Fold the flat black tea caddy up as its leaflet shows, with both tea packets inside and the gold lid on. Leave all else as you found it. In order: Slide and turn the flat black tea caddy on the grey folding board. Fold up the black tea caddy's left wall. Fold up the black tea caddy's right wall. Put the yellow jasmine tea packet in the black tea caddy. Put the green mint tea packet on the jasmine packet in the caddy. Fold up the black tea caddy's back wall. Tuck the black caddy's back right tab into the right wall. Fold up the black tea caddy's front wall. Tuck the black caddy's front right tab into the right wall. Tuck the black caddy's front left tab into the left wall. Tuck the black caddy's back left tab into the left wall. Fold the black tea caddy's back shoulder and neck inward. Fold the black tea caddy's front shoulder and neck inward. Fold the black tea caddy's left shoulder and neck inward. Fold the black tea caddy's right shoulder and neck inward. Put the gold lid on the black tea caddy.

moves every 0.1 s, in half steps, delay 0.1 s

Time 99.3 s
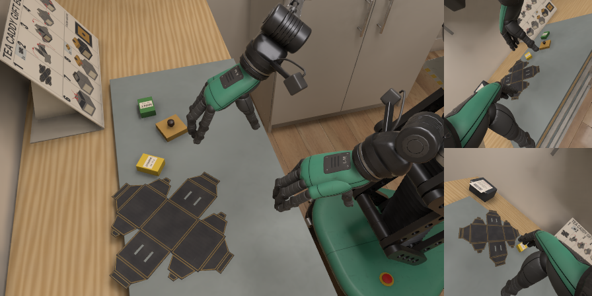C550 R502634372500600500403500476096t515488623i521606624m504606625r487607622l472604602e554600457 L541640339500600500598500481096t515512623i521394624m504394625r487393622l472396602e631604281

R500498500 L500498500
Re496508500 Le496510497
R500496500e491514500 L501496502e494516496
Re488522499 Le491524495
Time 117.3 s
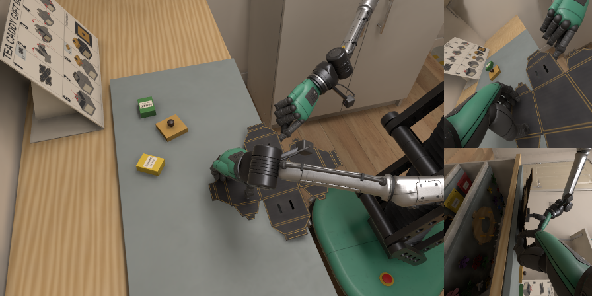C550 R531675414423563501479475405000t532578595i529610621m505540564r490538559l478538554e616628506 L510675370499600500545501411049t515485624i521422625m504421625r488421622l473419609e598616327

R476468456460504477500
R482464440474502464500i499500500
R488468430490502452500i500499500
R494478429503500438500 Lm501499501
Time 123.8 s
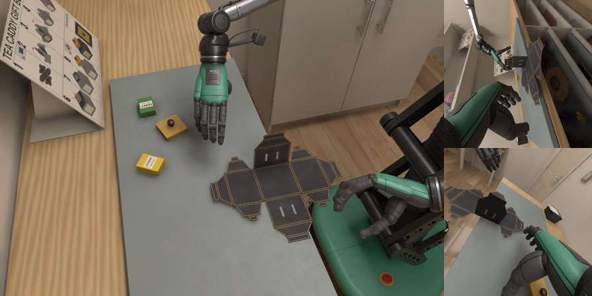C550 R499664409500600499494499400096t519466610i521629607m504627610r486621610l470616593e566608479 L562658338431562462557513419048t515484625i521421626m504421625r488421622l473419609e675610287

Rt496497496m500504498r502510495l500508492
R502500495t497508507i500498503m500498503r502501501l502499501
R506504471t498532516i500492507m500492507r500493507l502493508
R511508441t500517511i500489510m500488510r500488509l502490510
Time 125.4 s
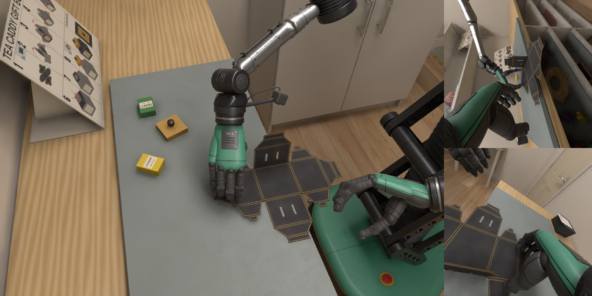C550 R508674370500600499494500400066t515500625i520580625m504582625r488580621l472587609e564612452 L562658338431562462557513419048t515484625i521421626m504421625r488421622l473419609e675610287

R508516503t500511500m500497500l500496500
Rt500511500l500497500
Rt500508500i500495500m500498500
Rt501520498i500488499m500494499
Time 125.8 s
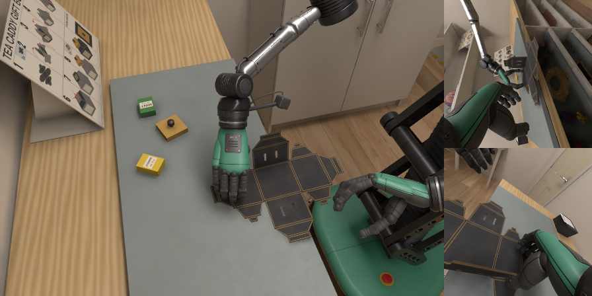C550 R509676370500600499494499400052t515511625i520578625m504579625r488579621l472582610e565613453 L562658338431562462557513419048t515484625i521421626m504421625r488421622l473419609e675610287

Rt502532493i500483497m500490498
Rt503533492i500486497 Lt503499500i500497500
Rt502520494i500490498m500492499r500491500l500491500 Lt525488499i501485499m500490502r500496500l499499500
Ri500499500m500499500r499500500l500499500 Lt548464488i503463493m500467501r499483501l497492498
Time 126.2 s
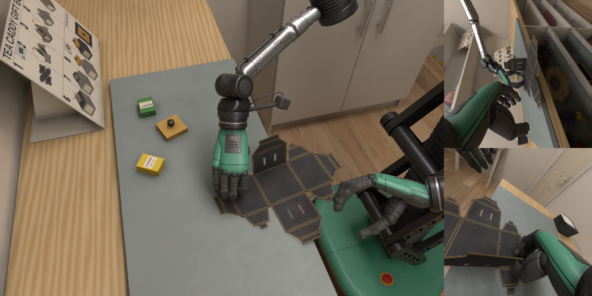C550 R509676370500600499494499400006t518544618i520560622m504569623r488577622l472579610e565613453 L562658338431562462557513419049t522482625i521417626m504419626r488420622l473419609e675610287

Rt500502500r500502500 Lt550443471i505448480m500445491r497456493l494482495
Rt500501500i500502500m500502500 Lt525433457i504457478m501446482r495444479l490467483
Rt500501500 Lt493442459i503472479m501465482r496454475l490467478
Lt484465474i501488488l494478483
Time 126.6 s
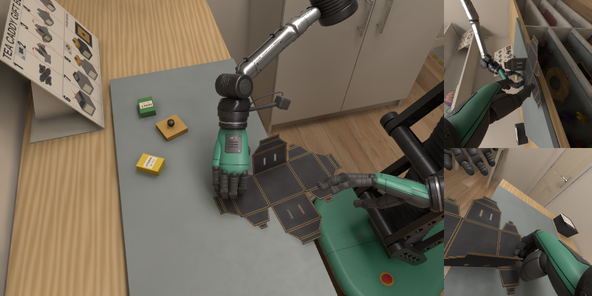C550 R509676370500600499494499400005t518546617i520561622m504569623r488579621l472580610e565613453 L562658338431562462557513419036t570411584i526362604m504358612r483363605l463387595e675610287

Lt492489492i500498498m500491492r500497497l498494494
Lt499504506i501508508m500515510r501510509l500502502
Lt494511514i502515513m500572515r503552523l502519513
Lt484516517i502526518m501605482r506594498l510562511
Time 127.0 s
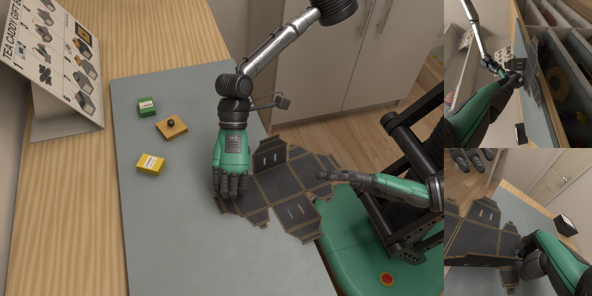C550 R509676370500600499494499400004t518546617i520561622m504569623r488579621l472580610e565613453 L562658338431562462557513419017t559403582i527366607m505377622r484373612l461385593e675610287

Lt474518513i502520513m501583445r506591457l516579480
Lt480512506m501537446r504551440l513559454
Lt489507503i500508503r501511458l509521456
Lt496503500m500500493l503501482
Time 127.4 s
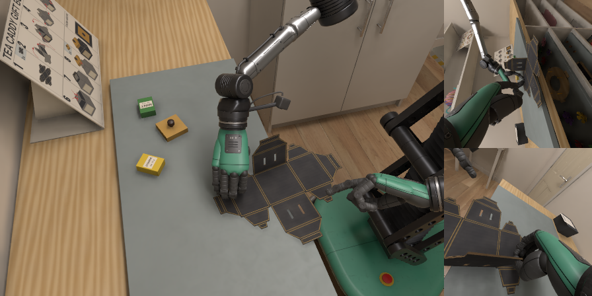C550 R509676370500600499494499400004t518546617i520561622m504569623r488579621l472580610e565613453 L562658338431562462557513419000t534420595i529387620m505461569r490463564l477463560e675610287

Lt499502501m500499495r500500495l501499494
Rt497477507i501509503m500502502r500493500l500494500 Lt500502500l500500498
R500504500t497471507i501515503m500507502r500498500l500499500 Lm500500497
R500510500t498473505i500515502m500509501r500501500l500502500 Lt499501500
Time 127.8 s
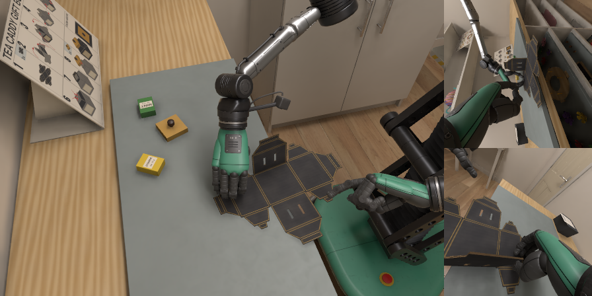C550 R509676370500600499494499400024t516530623i521568625m504571625r488575622l472577610e565613453 L562658338431562462557513419000t533422595i529391621m505460564r490463559l478463555e675610287

R500516500t499484502i500512501m500509501r500504500 Lt500500499
R500520504t500485501i500509500m500507500
R501520506t500484501i500507500
Rt500483501i500505500
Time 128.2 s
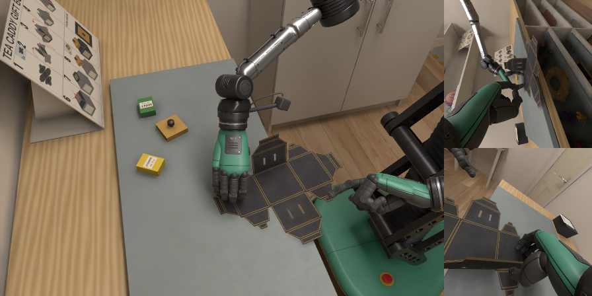C550 R509676369500600499494499400040t515525623i521579625m504579625r488578622l472581610e565613452 L563658338431562462557514419000t533422594i529391621m505460564r490463559l478463555e675610287

Rt500481502m500502501
Rt500480502
Rt499478502i500503501m500501501 L501504502
R501524511t500478502i500498501 L511536508498490501500
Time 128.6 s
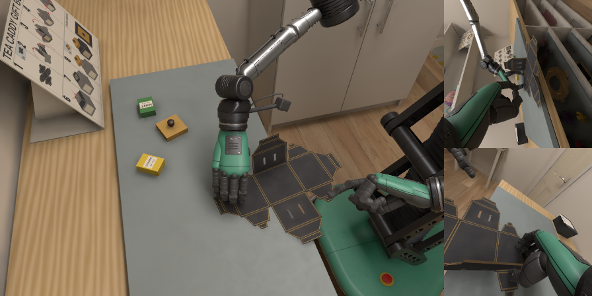C550 R509676368500600499494499400044t515522623i521583625m504580625r488578622l472581610e565613452 L563658337431562462557514419000t533422594i529391621m505460564r490463559l478463555e675610287

Rt500477501i500496500m500500501 L520576515498480501500
Rt500477501 L519594517500476500500
Rt500476500m500498500 L511588514500478500500
Rt500480499i500499500 L487558506498484501500
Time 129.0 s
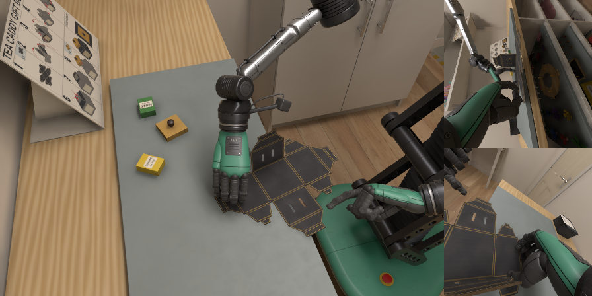C550 R509676368499600499494499400048t515516625i521579625m504579626r488579622l472581610e565613451 L566675340437562453568514428000t533422594i529391621m505460564r490463559l478463555e683626303

L467526496
Rt501485500m500499500r500499500 L463494492
Rt501501500i500497499m500498499r500495500l500495499 L471476494502500499500
Rt501513499i500493499m500496499l500494499 L469468500516498506500
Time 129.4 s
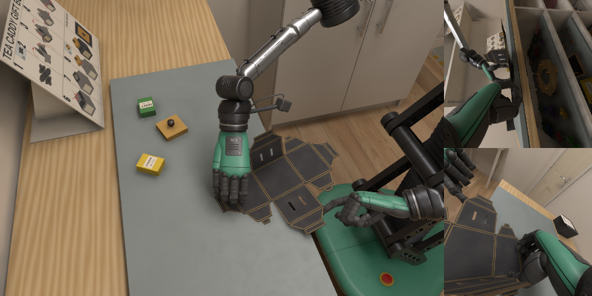C550 R509676368500600499494499400048t515515624i521578625m504578625r488577622l472580610e565613451 L561676338439561450570514430000t533422594i529391621m505460564r490463559l478463555e679629305

Rt502522496i500488499m500493499r500496500 L461470501533496513500i500501501
Rt501516497i500493499m500496499 L454472511543494510500
Rt500506499i500498500m500499500 L456470524544494503500i500500501
Rt500498500i500502500m500503500 L454468538540496487500i500499500
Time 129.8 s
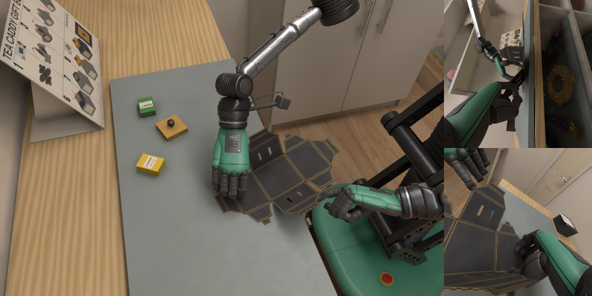C550 R509676370500600499494499400034t516524623i521572624m504573624r488573622l472575609e565613452 L553670342436568465571535439000t533422594i529392622m505460564r490463559l478463555e675632307

Rm500503501 L452470548538498468500i500498500
Rt499496501i500504501m500503501 L455478553534498450500i500498499
Rt499496501i500505501 L460492560529500441500i500498499
Rt499495501i500506501m500503501 L470514561521502456500i500498499
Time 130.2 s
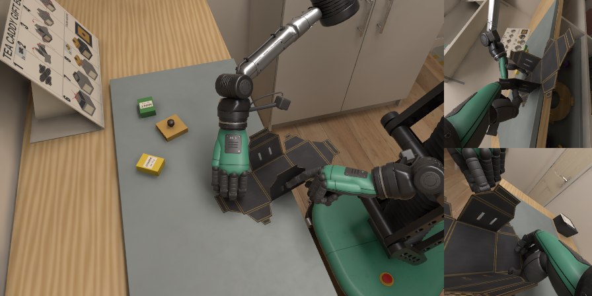C550 R509676370500600499494499400037t516521623i521571624m504574624r488573622l472575609e565613452 L545666353460590483581526448000t533422594i529390622m505460564r490463559l478463555e654631301

L478534555510502480500i500499499
Rt499495501i500506501 L487550542
Rt499494501 L492550529
Rm500503501 L494538516
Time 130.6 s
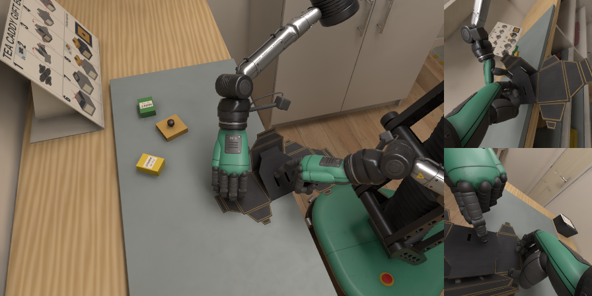C550 R509676370500600499494499400039t516520623i521573625m504575625r488573622l472575609e565613452 L542674363468594487583521448000t533422594i528389621m505460564r490463559l478463555e647636308

L496520506i500501500
L498508501i500501501
L499502498
L499474485
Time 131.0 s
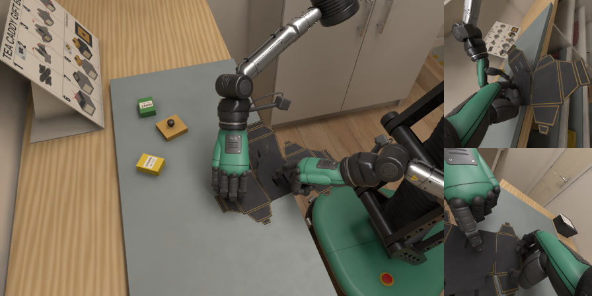C550 R509676369500600499494499400040t516520623i521574625m504576625r488573622l472575609e565613452 L542677363468594487583521448000t533422594i528389621m505460564r490463559l478463555e647636309

L505444469i501502501
L510436448
L519452438i500501500
L523476438i500500499
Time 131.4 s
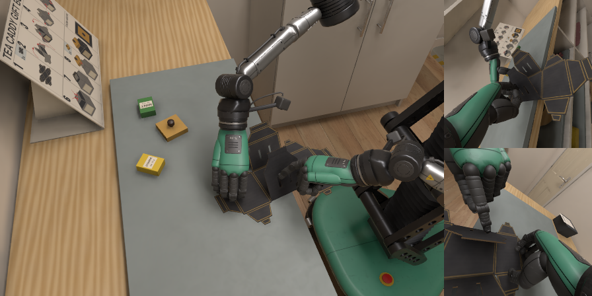C550 R509676369500600499494499400040t516520623i521574625m504576625r488573622l472575609e565613452 L545666355468594487583521448000t533422594i529391622m505460564r490463559l478463555e650630300

L526494447
L520502464i500499500
L515504475i500499500
L506502486
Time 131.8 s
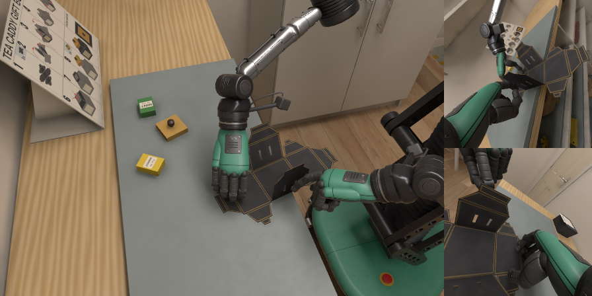C550 R509676369500600499494499400040t516520623i521574625m504576625r488573622l472575609e565613452 L550665346468594487583521448000t533422594i529390621m505460564r490463559l478463555e656624294

Rt499494501
L498502496
hold
L497502499
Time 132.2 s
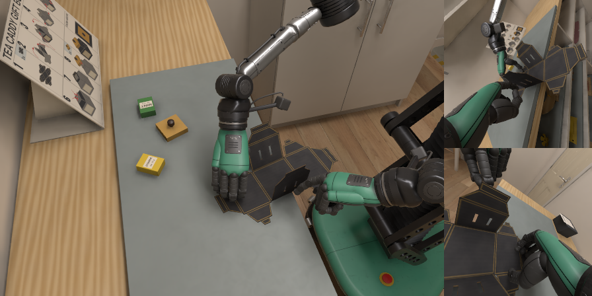C550 R509676369500600499494499400040t516520623i521574625m504576625r488573622l472575609e565613452 L551665346468594487583521448000t533422594i529390621m505460564r490463559l478463555e657623293

hold
hold
hold
L495502498
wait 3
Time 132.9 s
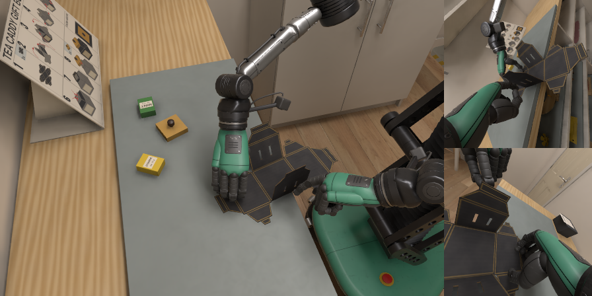C550 R509676369500600499494499400040t516520623i521574625m504576625r488573622l472575609e565613452 L550665345468594487583521448000t533422594i529390621m505460564r490463559l478463555e657623293

R484476499502508499500 L506460486
R467434496502518499500i500505500 L513418472502502495500
R458420500500538500500t500493501i500506500m500505500r500505500l501503501 L501408462505512482500
R466446512500556500500t500490501i500510501m500510500r500513501l500513501 L483424460508522467500
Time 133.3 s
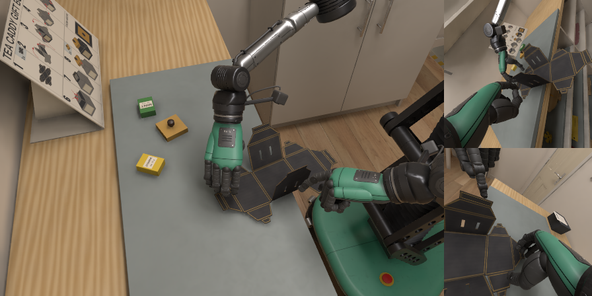C550 R504666369500600500481500402050t515514624i521579625m504578626r488574622l472576609e563609454 L552654341472595489582518446000t533422594i529390621m505460564r490463559l478463555e656615287

R468470522500568500500t500488501i500513501m500513500r500518500l501515499 L448434461512528456500
R468482527500570500500t500491500i500510500m500511500r500514500 L418440469515532453500
R469492528500572500500l500507498e498494528 L433460486513526467500
R472496529500572500500l499506498 L470480497
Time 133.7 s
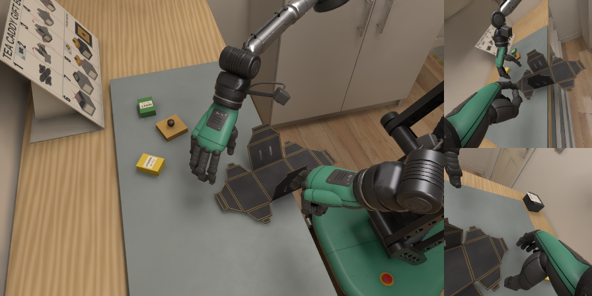C550 R497662374500600500437500422075t515502625i521592626m504592625r488592622l474588609e562608461 L540643335499600500572501431000t533422594i529390621m505460564r490463559l478463555e634612289

R478496528500572500500
R482496531500572500500
R480500532502572499500 L504500500
R477506536502572499500
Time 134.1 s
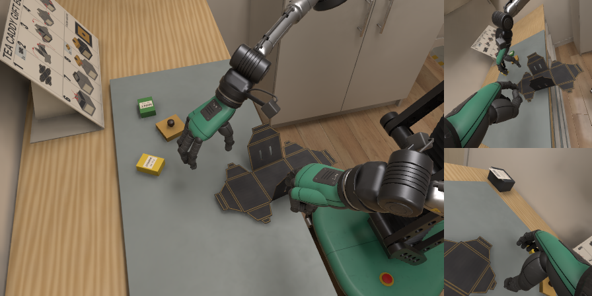C550 R493661381500600500407500462076t515502625i521592625m504593625r488592622l472594607e563609461 L540642335499600500572500430000t533422594i529390621m505460564r490463559l478463555e633612289

R477510536502572499500 L498502501499500498500
R480510536502572499500e499500470
R483508537502572499500e497496462
R483506537502568499500e499494456
